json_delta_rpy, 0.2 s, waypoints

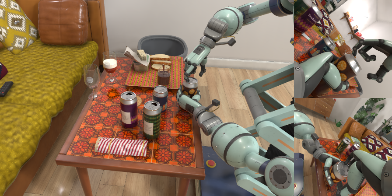R 394 -180 152, 1 -1 -100, 73 68 0, 40, tips 15 10 113, 15 87 114, 6 43 74, -10 40 66. L 404 -190 88, -15 -99 0, -99 15 0, 34, tips 15 -22 123, 21 -76 125, 4 -66 125, -13 -72 121. Camera 508 632 641, 8 -80 -60, -99 -11 1

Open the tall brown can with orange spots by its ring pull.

{"right": {"position": {"x": -4.9, "y": -3.9, "z": -2.6}, "rotation": {"roll": -0.2, "pitch": 0.5, "yaw": 0.0}, "grip": 0.38, "thumb": {"thumb_x": -0.1, "thumb_y": -0.1, "thumb_z": 0.0}, "index": {"index_x": 0.0, "index_y": -6.0, "index_z": 0.0}, "middle": {"middle_x": 0.0, "middle_y": 0.1, "middle_z": -0.5}, "ring": {"ring_x": 0.1, "ring_y": 0.3, "ring_z": 0.4}}, "left": {"position": {"x": 0.9, "y": 0.4, "z": -0.6}, "rotation": {"roll": 0.0, "pitch": 0.2, "yaw": 0.0}, "grip": 0.21, "thumb": {"thumb_x": 0.8, "thumb_y": -13.5, "thumb_z": -2.1}, "index": {"index_x": -0.5, "index_y": 6.8, "index_z": -0.4}, "middle": {"middle_x": 0.3, "middle_y": 6.2, "middle_z": -2.1}, "ring": {"ring_x": 0.1, "ring_y": 2.3, "ring_z": -0.7}}}
